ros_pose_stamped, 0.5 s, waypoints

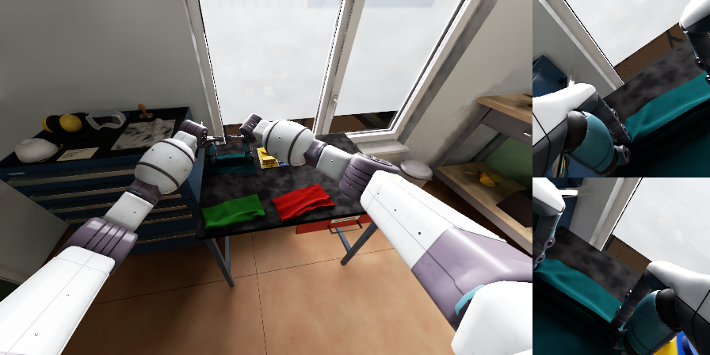R 957 -50 845, 0 0 -100, 100 1 0, 0, tips 21 39 153, 29 59 154, 6 59 153. L 960 135 841, 0 0 -100, -100 1 0, 2, tips 21 -48 153, 30 -67 155, 6 -74 153. Base. Head -10 45. Camera 204 -14 1426, 70 -12 -71, -17 -99 0
right_pose: {position: {x: 0.9569, y: -0.0502, z: 0.8451}, orientation: {x: 0.705, y: 0.709, z: 0.001, w: 0.001}}
right_gripper: {position: 0.0000}
right_thumb: {thumb_x: 0.0213, thumb_y: 0.0394, thumb_z: 0.1526}
right_index: {index_x: 0.0294, index_y: 0.0590, index_z: 0.1537}
right_middle: {middle_x: 0.0061, middle_y: 0.0590, middle_z: 0.1534}
left_pose: {position: {x: 0.9598, y: 0.1346, z: 0.8412}, orientation: {x: 0.704, y: -0.710, z: 0.000, w: 0.002}}
left_gripper: {position: 0.0021}
left_thumb: {thumb_x: 0.0215, thumb_y: -0.0481, thumb_z: 0.1528}
left_index: {index_x: 0.0305, index_y: -0.0668, index_z: 0.1549}
left_middle: {middle_x: 0.0060, middle_y: -0.0744, middle_z: 0.1535}
base: {forward: 0.0000, left: 0.0000, turn_left: 0.000}
head: {pan: -0.173, tilt: 0.787}

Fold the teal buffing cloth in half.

right_pose: {position: {x: 0.9658, y: -0.0518, z: 0.8781}, orientation: {x: 0.705, y: 0.709, z: 0.001, w: 0.000}}
right_thumb: {thumb_x: 0.0222, thumb_y: 0.0477, thumb_z: 0.1506}
right_index: {index_x: 0.0289, index_y: 0.0537, index_z: 0.1516}
right_middle: {middle_x: 0.0057, middle_y: 0.0579, middle_z: 0.1530}
left_pose: {position: {x: 0.9670, y: 0.1330, z: 0.8664}, orientation: {x: 0.704, y: -0.710, z: -0.001, w: 0.003}}
left_gripper: {position: 0.0000}
left_thumb: {thumb_x: 0.0226, thumb_y: -0.0596, thumb_z: 0.1491}
left_index: {index_x: 0.0297, index_y: -0.0578, index_z: 0.1515}
left_middle: {middle_x: 0.0060, middle_y: -0.0739, middle_z: 0.1533}
base: {forward: 0.0001, left: 0.0000, turn_left: 0.000}
head: {pan: -0.171, tilt: 0.785}
